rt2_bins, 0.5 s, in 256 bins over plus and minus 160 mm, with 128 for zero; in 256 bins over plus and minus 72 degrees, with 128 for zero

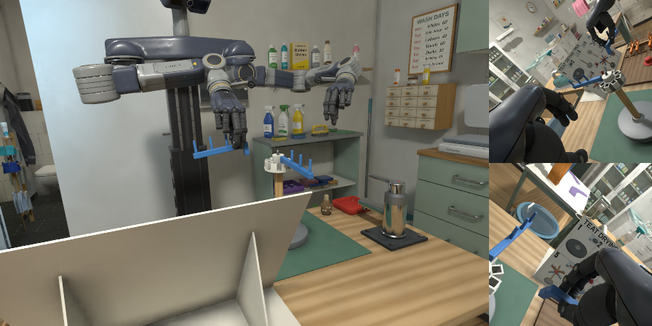R 513 36 289, 13 -4 -99, 99 1 13, 7, tips 15 35 124, 24 56 126, 7 57 125, -10 42 56, -22 42 51. L 444 376 321, 22 -27 -94, -60 72 -35, 40, tips 15 -19 125, 24 -74 125, 6 -74 125, -10 -40 66, -21 -39 59. Base. Camera 1178 -178 402, -92 32 -23, 34 94 -5

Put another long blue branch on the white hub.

0 124 179 114 121 139 126 255 128 128 128 128 128 128 128 128 128 128 128 128 128 128 128 128 128 128 128 128 128 150 128 128 128 128 128 128 128 128 128 128 128 128 128 128 128 128 128 128
